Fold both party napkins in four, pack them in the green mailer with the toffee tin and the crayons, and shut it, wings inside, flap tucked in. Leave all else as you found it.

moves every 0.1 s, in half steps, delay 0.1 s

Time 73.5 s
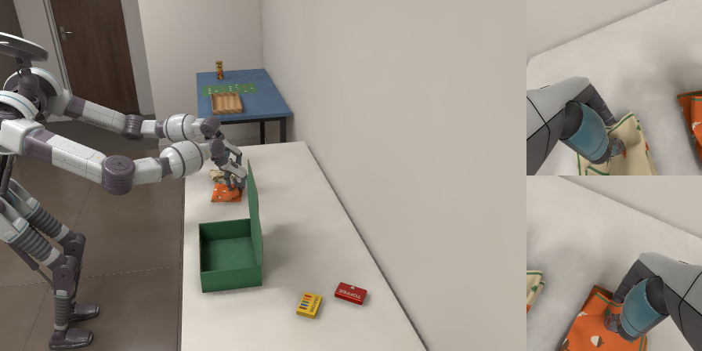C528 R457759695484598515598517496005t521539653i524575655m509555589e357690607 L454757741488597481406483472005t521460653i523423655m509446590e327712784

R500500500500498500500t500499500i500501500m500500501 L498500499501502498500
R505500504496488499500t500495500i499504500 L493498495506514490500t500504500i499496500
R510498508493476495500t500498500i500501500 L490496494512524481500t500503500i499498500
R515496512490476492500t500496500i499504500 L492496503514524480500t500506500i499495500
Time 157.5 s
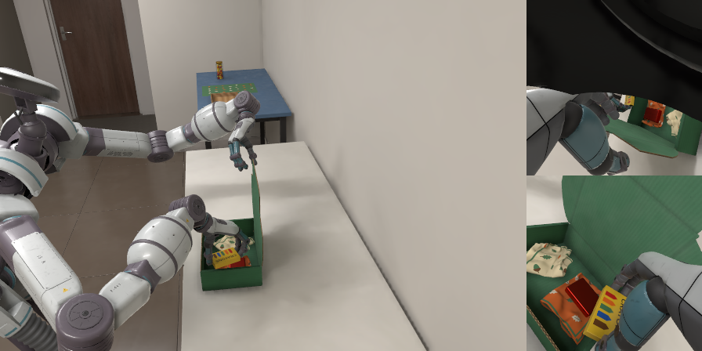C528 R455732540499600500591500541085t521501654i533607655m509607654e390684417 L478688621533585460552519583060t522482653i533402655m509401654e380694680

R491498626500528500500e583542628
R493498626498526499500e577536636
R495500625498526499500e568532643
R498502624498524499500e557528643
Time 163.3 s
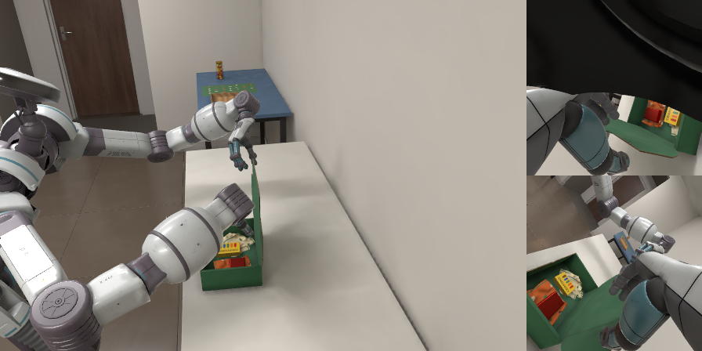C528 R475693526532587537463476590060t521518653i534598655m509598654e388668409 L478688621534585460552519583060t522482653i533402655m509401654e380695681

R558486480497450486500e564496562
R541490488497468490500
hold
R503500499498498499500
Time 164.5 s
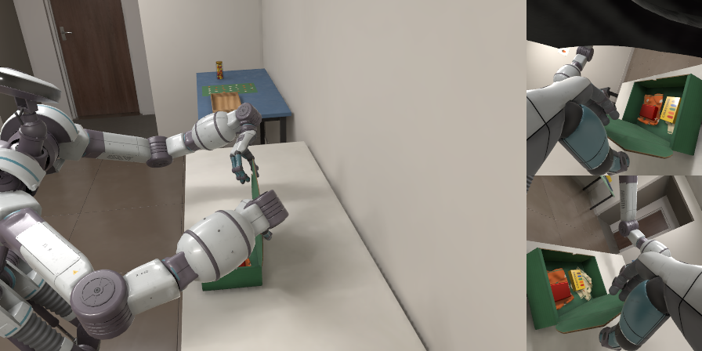C528 R484701528527585545437481575060t521518653i534598655m509598654e400673423 L479699616534585460551519584060t522482653i533402655m509401654e379700678

R487518516502534501500e468502466 L489516485499466502500
R481502510504540501500 L483502489497458501500
R480500507503544503500 L480500490497454503500
R479500509501546503500 L481498488497454503500t500499500
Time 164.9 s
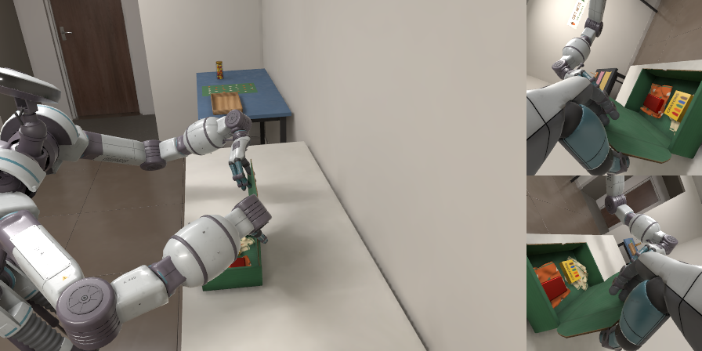C528 R483706532536585538455480587060t521517653i534598655m509599654e395674418 L478704612541586468531520593061t521483653i533402655m509401654e371706682

R482500512503548503500 L484498487497454503500
R481498514504546501500 L485500483497454503500
R483498517504546501500t502501500 L485500479497454501500t501498500
R481500520502546501500 L485500477500454500500
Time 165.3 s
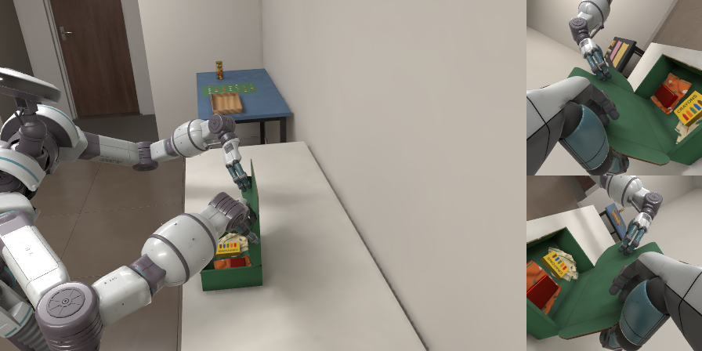C528 R479706534545586524490478597060t520517653i534598655m509597654e389670410 L475704610547586483494522597061t520484653i533402655m509402654e361709688

R480500529502546501500e497508501 L486500471497454501500t502497500
R481498536504544501500t502501500m499502501 L488498465496454500500
R486498540506540502500t502502500 L491498458496462500500
R491498544506532502500 L495498453495470502500t502498500
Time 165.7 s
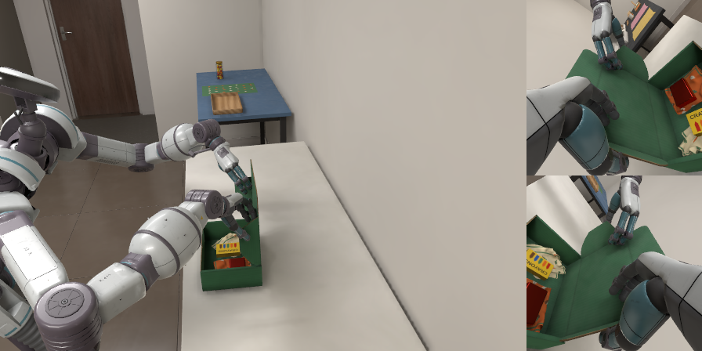C528 R475706539549587510522477595061t521516653i534598655m509597655e388670410 L472704604550587497464524590060t520483653i533402655m509402654e357712689

R495498545505516504500m500502500 L500498452494484504500
R496498542504502506500t503503500 L503500460495498507500t503497500
R501500498502490505500m500502500 L499498502498512506500
R502498447499480504500t503504500 L495496552499520502500
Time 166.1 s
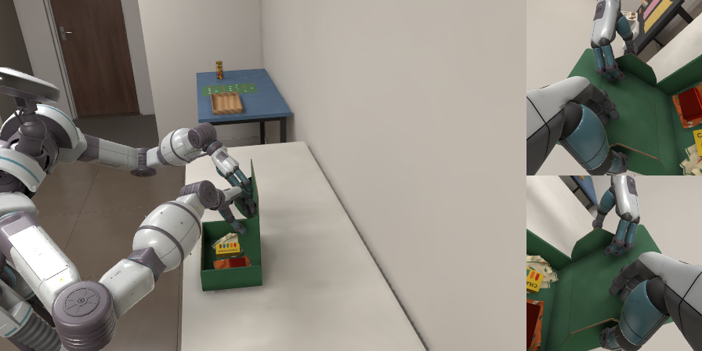C528 R474705548547588509530474592062t521516653i534598655m509599655e393674416 L472703595547588498456525586061t521483653i533402655m509402654e360715684

R504488413499478508500 L493486583498522506500t502497500
R507474412503482514500m500499500 L494476586494520515500
R515454420508490529500t500501500 L500454580489512528500
R521442431512498541500t498499500 L511440569483502538500t499501500
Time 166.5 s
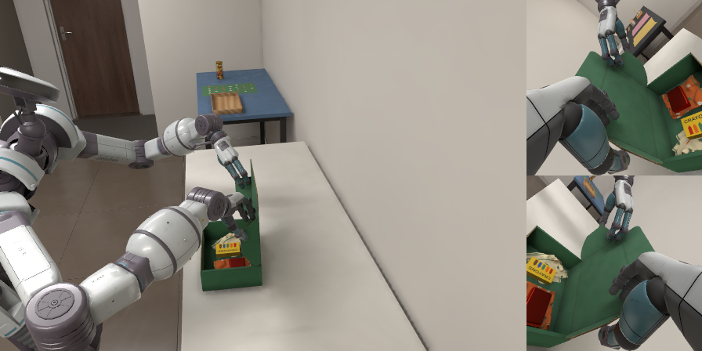C528 R474702532539591516519475595058t523520653i534598655m509599655e385668408 L470700611540591489467525591058t523480653i533402655m509402654e356709692

R531444448515504549500t498498500e518476509 L523442556480496544500t498502500
R540464460515508549500 L532464545481492546500
R547486474513512548500 L543488532481486546500
R553502485512516546500 L553504523482482545500
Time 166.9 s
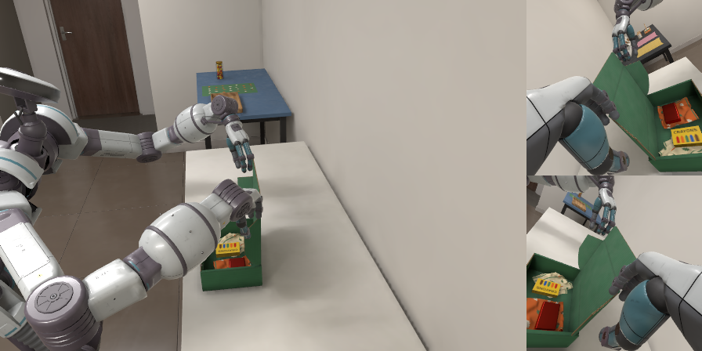C528 R480692522508597525531474591060t522518653i534598655m509598655e387664408 L473690622511597477456526586060t522482653i533402655m509401654e365700691

R558514491510520545500 L556518516483480543500
R557518492509520542500 L554520515486480540500
R536514495506514528500 L535512510491488527500
hold
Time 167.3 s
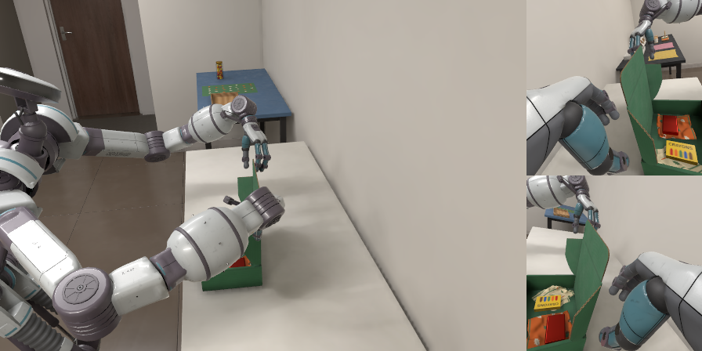C528 R489695521484593532549480585060t522518653i534598655m509598655e396666417 L482693625488593466439520577060t521482653i533402655m509401654e376696684

L498498499500498500500
hold
hold
hold
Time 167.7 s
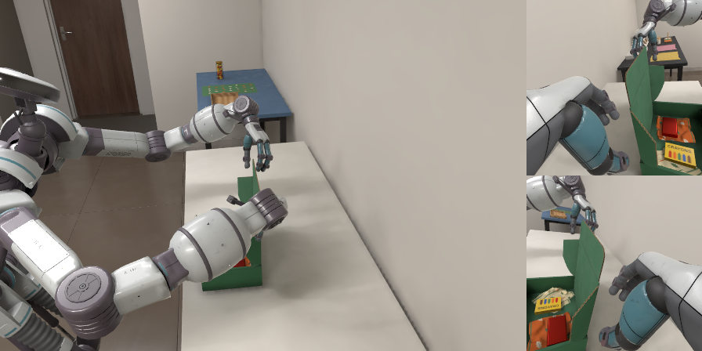C528 R490695520480592533552481583060t522518653i534598655m509598655e397666418 L484693625485592464436519575060t521482653i533402655m509401654e377695683

R504504500 L504504501
R504502500 L502504501
L500502500
hold
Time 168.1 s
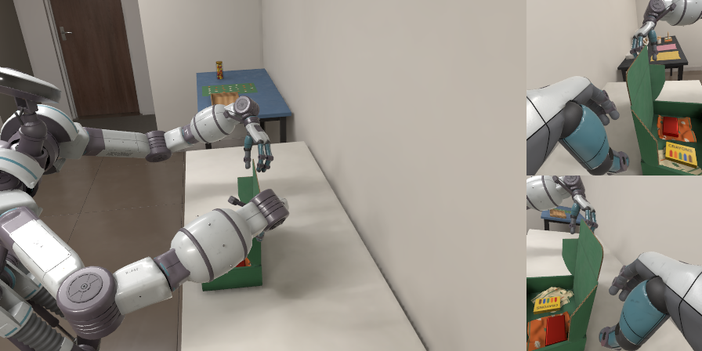C528 R491696520481592533552481583060t522518653i534598655m509598655e397666418 L484694625485592464436519575060t521482653i533402655m509401654e377696683

hold
hold
R496524520504514512500e497500497 L497522480494484510500
R492544542508530523500 L494542461489468522500
R488554551510538528500 L491554451488460525500
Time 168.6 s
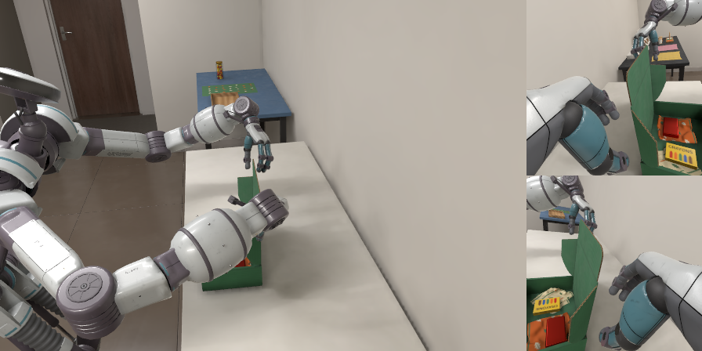C528 R490697522479591535555482581060t522518653i534598655m509598655e397666418 L484695624485591462433518572060t521482653i533402655m509401654e377697683

R490544548510540523500 L492542456489458523500
R487528533507542516500 L490528466490456515500
R484510524506544507500 L488510476493456506500
R482498523507536503500e479480477 L486498475493466501500
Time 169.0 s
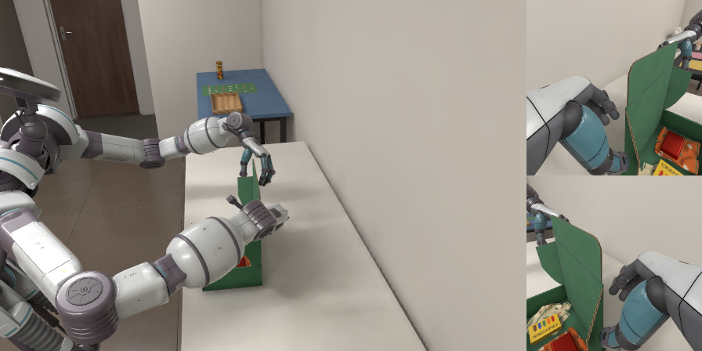C528 R488706532475585546578489561060t522518653i534598655m509598655e395668416 L482704614483585450412511547060t521482653i533402655m509401654e369705685

R481498531511522500500e488490487 L485498466492480499500
R479502537511500494500e494508498 L486504460490500492500
R473510536510480487500e497526503 L480510460493518484500t502500500
R458512524507476473500t502501500e481526488 L464510471498522473500
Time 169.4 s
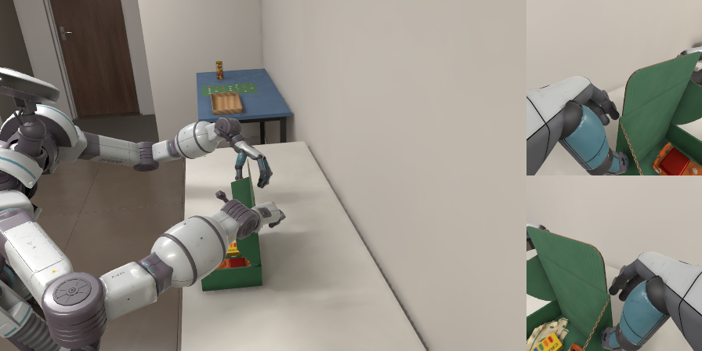C528 R484705538484582555587486548061t520517653i534598655m509598655e392667413 L479704607493582443407514533061t520483653i533402655m509401654e363710686

R444518512504480463500 L446516483501518464500
R434514504502486458500 L435512489504516458500t503498500
R435514500502488458500t503502500 L435514491504514457500
R440526500501490460500 L441526492506510459500
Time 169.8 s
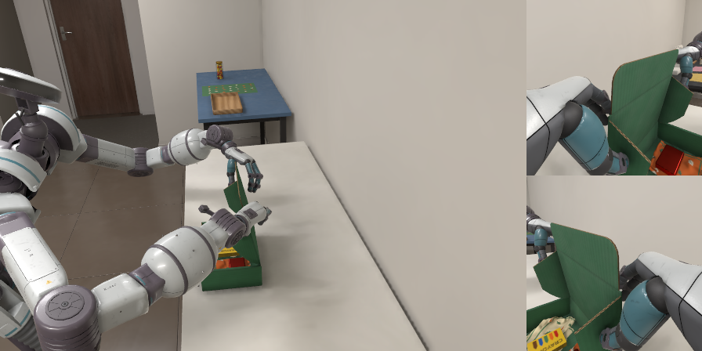C528 R475708541495583555573465559061t520517653i534598655m509598655e385671408 L471706603504583445418535546061t520483653i533402655m509401654e353717688

R447538498501494460500t503502500 L447538492505506461500
R447542498501496460500 L449540493505504461500
R449540497500496463500 L450538495504502463500e415528507
R466526499501496477500 L467522497503502475500
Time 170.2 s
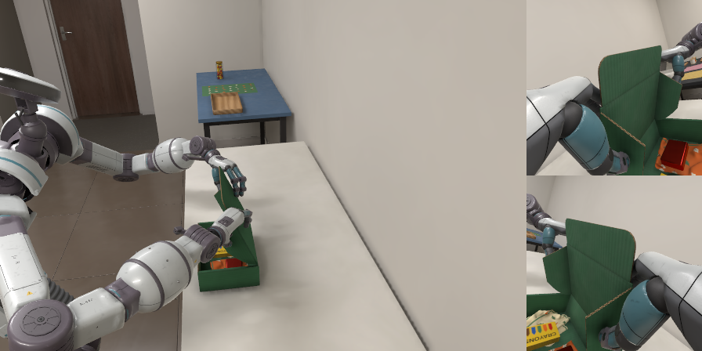C528 R464714540517581556556445562061t522517653i534599655m509598655e375674401 L460712601526581447434555552061t522483653i533401655m509401654e335725691

Ri500498500
L503504499
Ri500497500
R497506501498498499500 L501506498500502500500t500498501
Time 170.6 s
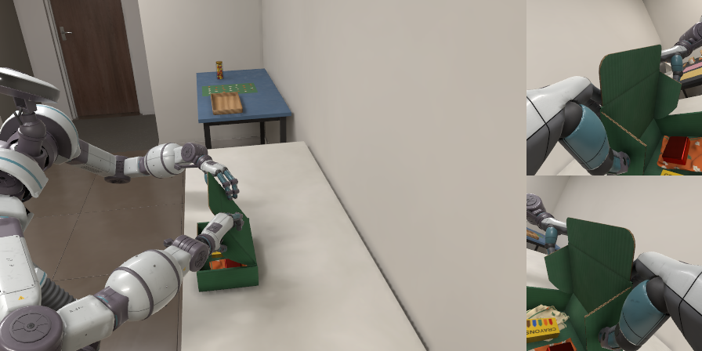C528 R460716540525578557549439562061t522517653i534600655m509598655e371675399 L456714601534579449441561553061t522483653i533401655m509401654e328726692

R487518501493492491500i500497500e506484500 L488518497507508492500
R477536499485486483500t500502501 L477534497515514484500t500497500
R479538498478482480500i500496500 L477538497524518484500
R483532500473480481500 L484530498530520484500
